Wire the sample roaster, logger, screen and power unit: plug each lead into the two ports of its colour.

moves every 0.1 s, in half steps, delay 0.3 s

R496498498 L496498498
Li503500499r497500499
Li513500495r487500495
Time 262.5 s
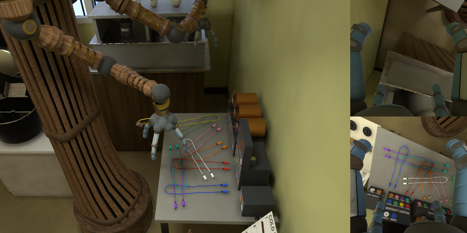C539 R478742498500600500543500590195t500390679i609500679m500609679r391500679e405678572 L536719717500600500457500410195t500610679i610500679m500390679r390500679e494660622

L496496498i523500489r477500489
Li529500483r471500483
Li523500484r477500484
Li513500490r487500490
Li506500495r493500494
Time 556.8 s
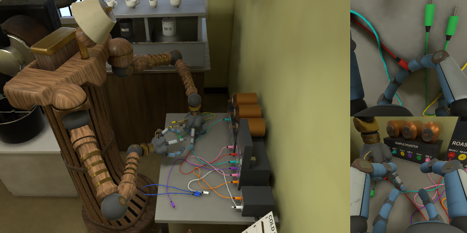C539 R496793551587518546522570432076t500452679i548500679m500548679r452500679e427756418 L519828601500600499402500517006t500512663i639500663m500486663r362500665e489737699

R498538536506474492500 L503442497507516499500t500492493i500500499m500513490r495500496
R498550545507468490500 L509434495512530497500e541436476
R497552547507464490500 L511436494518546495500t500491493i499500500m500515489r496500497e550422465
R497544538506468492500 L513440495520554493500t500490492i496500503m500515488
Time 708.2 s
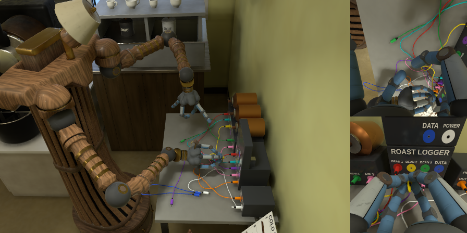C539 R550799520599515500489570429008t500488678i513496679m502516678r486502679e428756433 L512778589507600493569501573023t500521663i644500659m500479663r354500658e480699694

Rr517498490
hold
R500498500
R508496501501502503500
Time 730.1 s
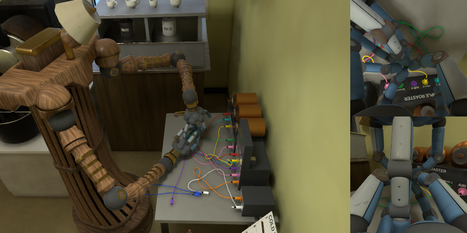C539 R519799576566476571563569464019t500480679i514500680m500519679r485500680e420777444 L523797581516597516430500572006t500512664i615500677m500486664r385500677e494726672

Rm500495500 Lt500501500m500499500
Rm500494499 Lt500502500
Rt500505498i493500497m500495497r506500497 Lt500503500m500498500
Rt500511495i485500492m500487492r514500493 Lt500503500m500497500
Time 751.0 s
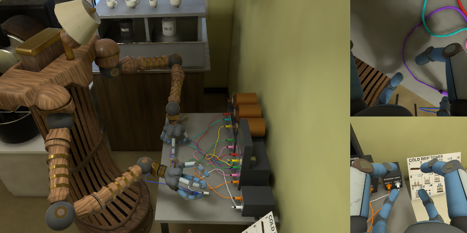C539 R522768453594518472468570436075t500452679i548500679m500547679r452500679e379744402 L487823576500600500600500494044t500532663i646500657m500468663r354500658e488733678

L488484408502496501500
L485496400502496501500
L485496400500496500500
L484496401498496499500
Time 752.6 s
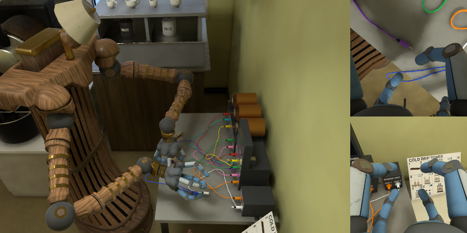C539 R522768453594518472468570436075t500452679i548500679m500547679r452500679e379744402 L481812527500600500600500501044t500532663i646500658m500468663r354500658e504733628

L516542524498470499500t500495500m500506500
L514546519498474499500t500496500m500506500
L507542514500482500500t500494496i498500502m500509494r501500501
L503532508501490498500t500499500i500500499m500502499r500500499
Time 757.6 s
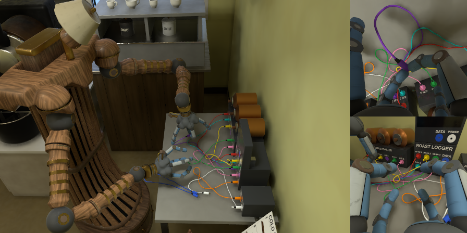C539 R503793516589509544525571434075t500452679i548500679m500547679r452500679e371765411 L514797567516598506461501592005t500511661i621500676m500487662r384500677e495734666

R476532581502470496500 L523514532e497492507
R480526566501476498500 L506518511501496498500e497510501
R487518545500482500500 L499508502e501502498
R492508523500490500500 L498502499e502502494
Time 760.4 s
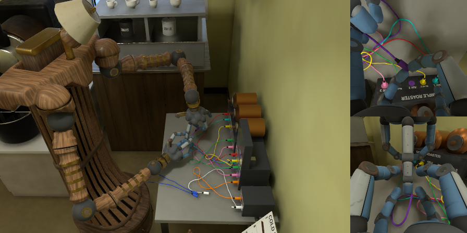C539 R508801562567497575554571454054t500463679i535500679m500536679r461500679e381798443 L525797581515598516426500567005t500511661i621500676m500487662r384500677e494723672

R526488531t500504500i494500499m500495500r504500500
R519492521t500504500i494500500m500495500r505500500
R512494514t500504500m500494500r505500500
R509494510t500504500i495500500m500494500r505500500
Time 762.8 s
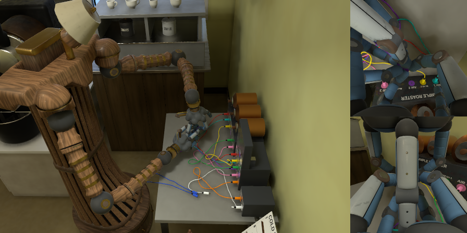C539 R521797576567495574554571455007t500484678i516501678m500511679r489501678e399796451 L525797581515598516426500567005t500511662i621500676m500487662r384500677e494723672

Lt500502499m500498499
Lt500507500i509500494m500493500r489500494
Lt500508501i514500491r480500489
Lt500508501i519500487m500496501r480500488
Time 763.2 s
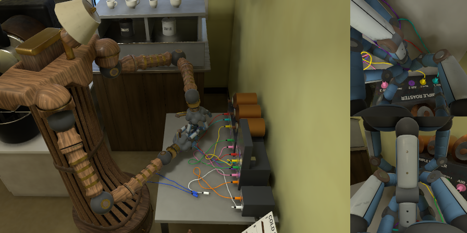C539 R521797576567496574554571455007t500484678i516500678m500511679r489500678e399796451 L525797581515598516426500567010t500514662i621500676m500485662r384500677e494723672

L496498498t500505501i516500489r482500488
Rr519499487 Lt500500501i516500488r489500491
Lt500498500i516500487r492500494
L500496500i517500486
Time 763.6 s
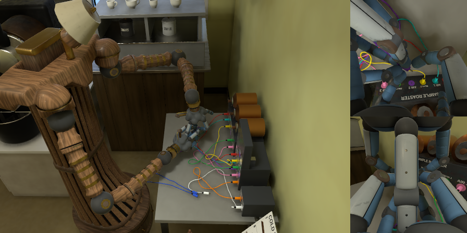C539 R521797576567496574554571455007t500484678i516500678m500511679r489500678e399796450 L525797581515597516426500567024t500523662i630500670m500479662r365500666e494723672

L509494510i518500485r495500496
Rt500515491r518500488 L522484525i520500482
L540470543i517500485r498500498
R502498505501502498500 L548452556i512500488r499500499
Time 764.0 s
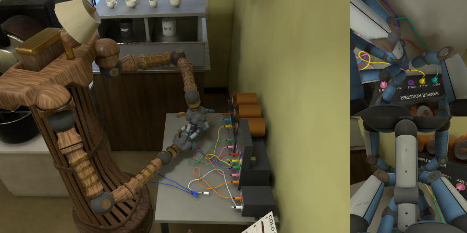C539 R521797576567496574554571454007t500484678i516500678m500511678r489500678e400795449 L526797582516597517426500567023t500522663i636500666m500479663r357500661e494722672

R509500510499508502500 L541430551i500500501e487458531
R518504519498518506500e564460493 L531416535i495500505e491448520
R532510527497528507500e587454509 L516410518499500502500i492500508e496452509
R541516535495536511500e595462537 L502414510497500503500i496500504e497460507
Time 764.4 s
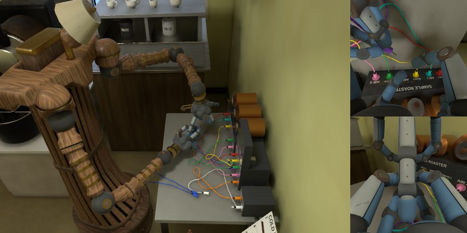C539 R522797577568496573553571454007t500484678i516501678m500511679r489501678e401795450 L535789592515598516426500567023t500522663i653500650m500479663r354500658e491719678

R550516541494542513500e589478567 L481426518493500506500i501500499e487456520
R553518545493544512500i479499487r518499489 L461438529492500508500e474442535
R550520541493544512500 L448454534492498509500i502500498e465456546
R547522533494542513500 L439474535492498509500
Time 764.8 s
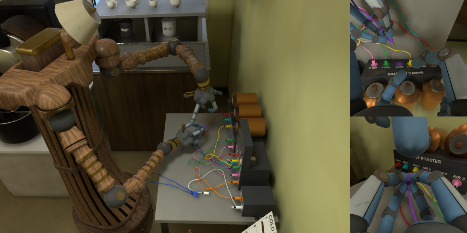C539 R531800583582503557537573442007t500484678i516501678m500511679r489501678e417786452 L538771596513598514426501568023t500522663i644500659m500479663r354500658e489708682

R546526529494540513500 L437488536491500511500
R551528522494540513500 L435490539489500510500
R552536516494542513500e546482620 L429492543491500511500e447516558
R544534510495538511500e547470608 L435492539492500508500
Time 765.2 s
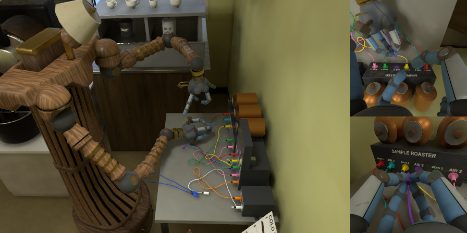C539 R543806591595513529511572431007t500484678i516501678m500511679r489500678e430788473 L526762604507599507426500567023t500522663i644500659m500479663r354500658e482700692

R531520505497528507500 L451494527495500507500
R516510498498518506500 L470496513
R506504496r517499489 L487498501
hold
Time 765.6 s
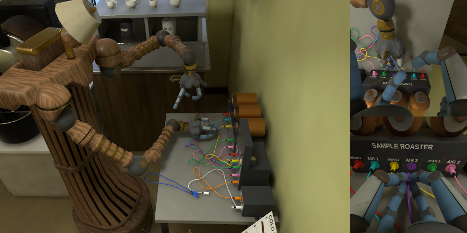C539 R553814593597522502486569429007t500484678i516501678m500511679r489500678e439785496 L513761612501600500426501567023t500522663i644500659m500479663r354500658e470703705

L496498498
Rt500514492i480499488r521500487
L497498501
Ri481499489m500479487r519500488
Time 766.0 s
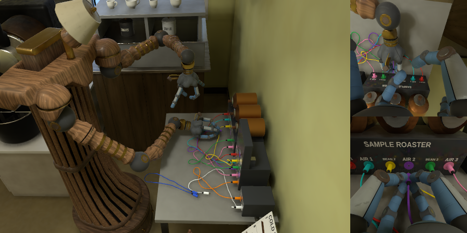C539 R555815593597524496480568430007t500484678i516501678m499511679r489500678e441783502 L510761613500600500426500567023t500522663i644500659m500479663r354500658e468704707

R507498499t500512493i483500490m500481488r517500489
R519498497t500511494i485500491m500483490r515500490
R532498496501502498500t500510495i486499493m500484491r514500492
R537500496t500509495i487499493m500485491r513499492
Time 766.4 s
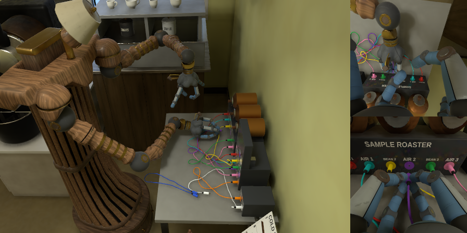C539 R555815593597524496480568429007t500484678i516501678m500511679r489500678e441783503 L510761614500600500426500567023t500522663i644500659m500479663r354500658e467704707

R532504496i488499493
R521506496t500509495m500486492r512500492
R514508497i488500494r512500493
R510508498
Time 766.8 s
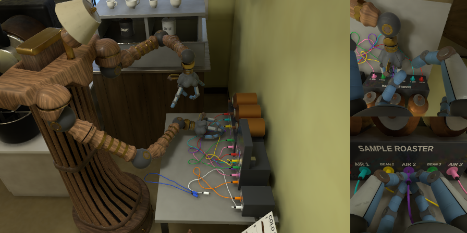C539 R563815593597523495480568430008t500483679i516500678m500511679r489500678e443781506 L510761613500600500426500567023t500522663i644500659m500479663r354500658e467704707

R507506499
R505504498t500508496m501487493
R503502499i489499494
R503504499
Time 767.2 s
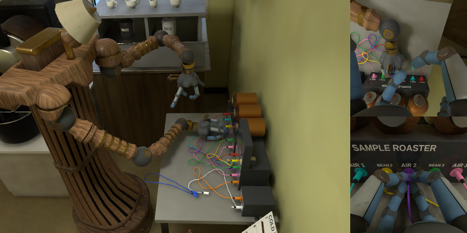C539 R566818592597523495480568430008t500483679i516501678m499511679r488500678e445779508 L510761613500600500426500567023t500522663i644500659m500479663r354500658e467704707

R505504498
R507504499
R505504498
hold
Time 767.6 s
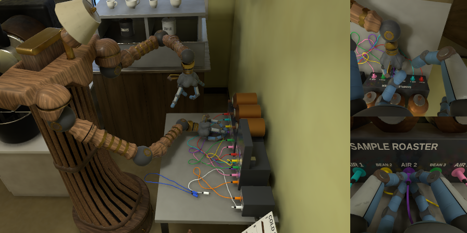C539 R567819592597523496480569430008t500483679i516500678m500511679r488500679e445779509 L510761613500600500426500567023t500522663i644500659m500479663r354500658e467704707

hold
hold
R502500496
R504502495t500518489i476500485m500474482r525500483
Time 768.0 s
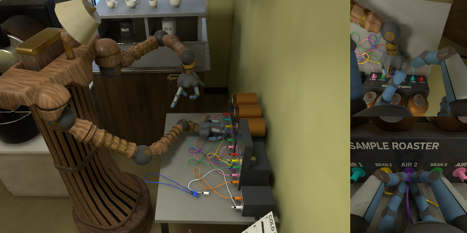C539 R568819592597523496481569430008t500483679i516500678m500511679r488500679e445779510 L510761613500600500426500567023t500522663i644500659m500479663r354500658e467704707

R507502494t500530479i460500468m500458464r541500465
R507502494t500538470i450500453m501448448r550500450
R511502496r550499449
R515502496t500537470m501449448
R519502495502500501500i451498454r549499450
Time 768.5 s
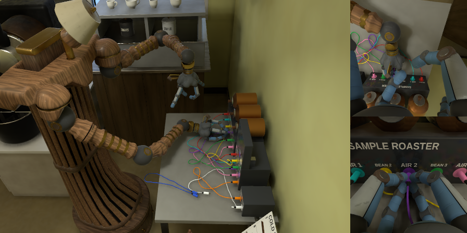C539 R569819592597523496481569430006t500484678i515501677m499510678r489501678e445779510 L510761613500600500426500567023t500522663i644500659m500479663r354500658e468704707

R522502494
R519502495
R519502495
hold
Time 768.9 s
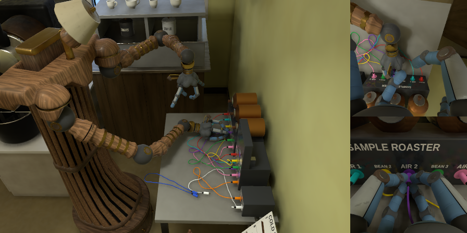C539 R570819592597523496481569430005t500485677i515503677m498510678r490501677e446778511 L510761613500600500426500567023t500522663i644500659m500479663r354500658e468704707

R518502495
R509500495
R500500496
R495500496
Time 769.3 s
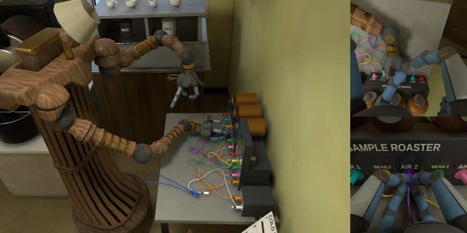C539 R571820592597523496481569430005t500486677i515504677m499510678r490500677e446778511 L510760613500600500426500567023t500522663i644500659m500479663r354500658e468704707

R493500497
hold
hold
R497500497t500531476i457497461m501454456r543501458
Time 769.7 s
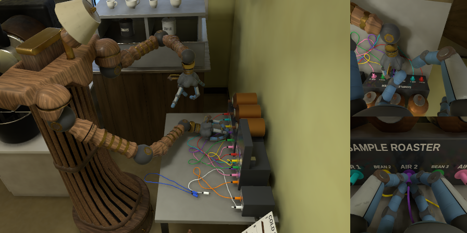C539 R570820592597523496481569430005t500485677i515503677m499510678r490500677e445778510 L511761614500600500426500567023t500522663i644500659m500479663r354500658e468704707

R499500497t500507491i483497485m501483482r516501483
Rt500478500i519497500m501522498r477501499
Rt500470502i533497502m501538501r463501502
Rt500466504i537498504m501543504r458501504
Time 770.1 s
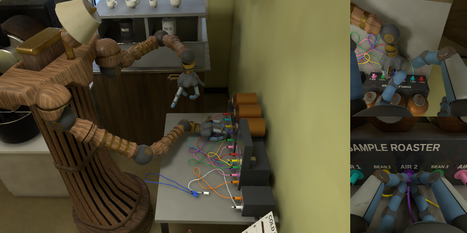C539 R570819592597523496481569430005t500485677i515503677m499510678r490499677e445778510 L511761614500600500426500567023t500522663i644500659m500479663r354500658e468704707

Rt500483502i523499503m499536503r462502503
R489512500t500494501i507500501m498527501r471502501
R487516501m497522501r475503501
R478518501i498500500m497510502r487502502
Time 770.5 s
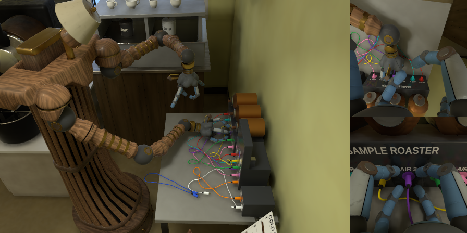C539 R571818592597523496481569430058t500457678i541500678m502535677r465498677e446778510 L510760613500600500426500567023t500522663i644500659m500479663r354500658e468704707

R464516502t500508497i487500496m497490498r508501498
R448510504t500517494i476500491m497476493r523501493
R439500504t500521492i472500488m496472489r528503490
R432474501t500492503i511500504m496512505r488503505
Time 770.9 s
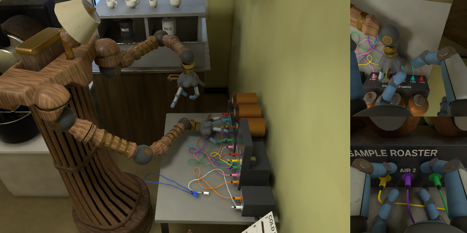C539 R570817592597524496480569431076t500452679i548500679m503548677r453499677e446778509 L510761613500600500426500567023t500522663i644500659m500479663r354500658e468704707

R427450497500500496500m499522508
R428442475500498496500m500522508r478500508
R434442452499498497500 L495500496500502500500
R444452428499496497500t500499500 L495506487500508500500
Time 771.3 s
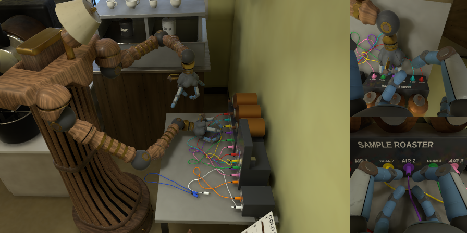C539 R558816593597524496480569430039t500468673i526500671m500526671r474500671e442783503 L511761614500600500426500567023t500522663i644500659m500479663r354500658e467704707

R453462412499496497500 L492514473500520500500
R458468406499496497500 L488528451501538498500
R458468406499494497500 L485542433501554498500e544524458
R457468403502494496500 L481550422500562500500
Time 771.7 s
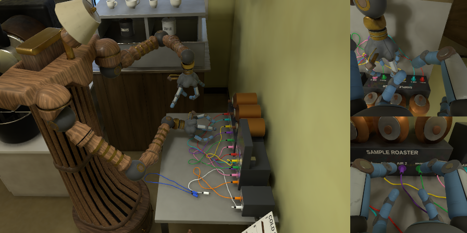C539 R545804584597523499483569430076t500452679i548500679m500548679r452500679e436787488 L510761613499600500428500569023t500522663i644500659m500479663r354500658e468705706

R457466403502494496500 L480552420500566500500
R456466405499494497500 L479552417500566500500
R456468405499494497500 L479552417500566500500e551528433
R456468405 L481552418499566497500e546524435
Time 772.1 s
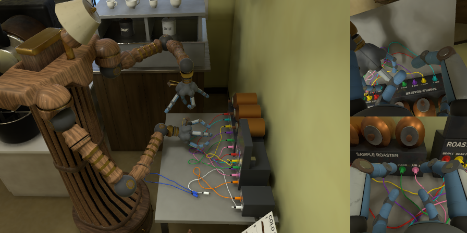C539 R536797563598521504488569429076t500452679i548500679m500548679r452500679e425789466 L508770599500600500458500591023t500522663i644500659m500479663r354500658e477710698

R456468405501496498500 L480552420499566497500e543528431
R455468407501494498500 L481550422498564499500e539528430
R456468405498494499500 L483544429498558499500e533524434
R458468410498496499500 L486532446498542499500e523516451
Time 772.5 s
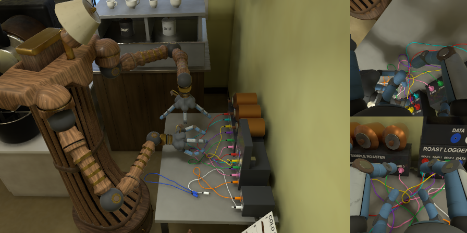C539 R527790543598519508492570429076t500452679i548500679m500548679r452500679e412784444 L504782581500600501508499600023t500522663i644500659m500479663r354500658e488716684

R461472418500496500500 L490520467498526499500e513512469
R470478439 L493508486500512500500
R482484462
R490492483
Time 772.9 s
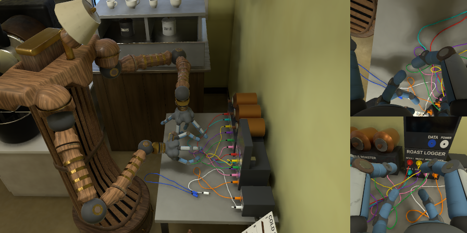C539 R518784523598518512496569428076t500452679i548500679m500548679r452500679e397775425 L501792566500600500549500587023t500522663i644500659m500479663r354500658e495720670

L501498503498500499500
hold
hold
B500499500
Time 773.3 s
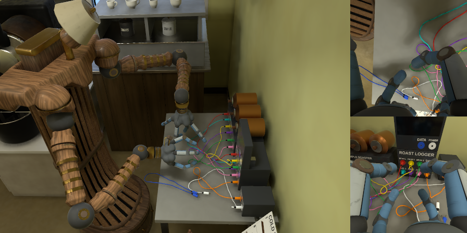C539 R514780514597518513497570428076t500452679i548500679m500548679r452500679e389768417 L500793564500600500553500584023t500522663i644500659m500479663r354500658e496721668

B502492500
B505478500
R498500495501500498500 B508464500
B510452500
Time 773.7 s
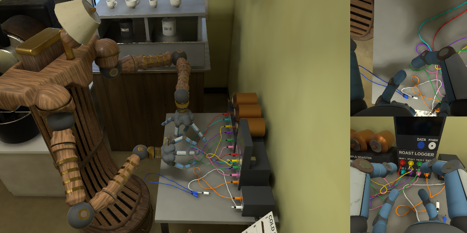C539 R514780514597518513496569428076t500452679i548500679m500548679r452500679e389769417 L501793564500600500554500584023t500522663i644500659m500479663r354500658e496721669

B512446500
B513445500
B512450500
B509458500
